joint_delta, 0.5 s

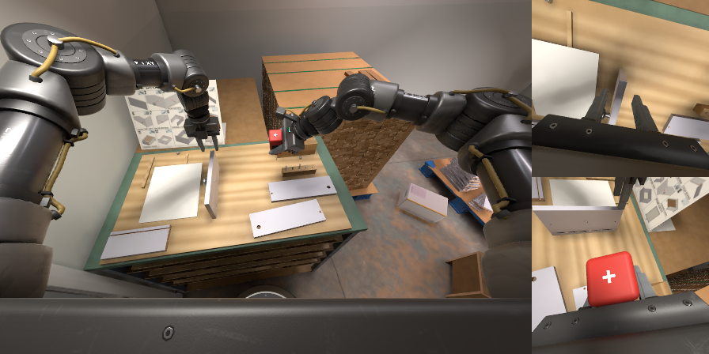R joints 90 28 -91 101 -47 -5 61, 592 -23 1096, 28 61 -74, 93 3 38, 42. L joints 105 14 -126 67 -66 25 -30, 642 220 1039, 0 0 -100, 11 -99 0, 42. Torso joints 826. Base. Head 0 52. Camera 126 0 1514, 61 0 -79, 0 -100 0

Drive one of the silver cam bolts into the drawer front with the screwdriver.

R515514547509430452907490 L501501501502500500502500 T499 B500500500
